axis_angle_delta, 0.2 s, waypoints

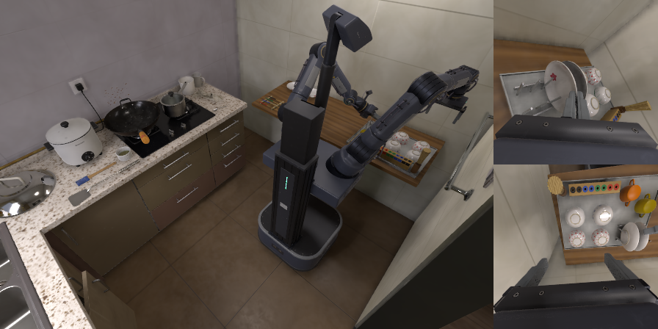R 463 -386 1016, 17 0 -98, 2 100 1, 110. L 484 -130 861, 39 -76 -53, -50 -65 57, 2. Base. Camera -914 -439 1782, 49 50 -72, 69 -73 -3

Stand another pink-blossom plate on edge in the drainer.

left position: 0.0 0.0 -0.1; rotation: 0.65 0.75 -0.13 0.2; gripper: 0.0
base: 0.0 0.0 0.0
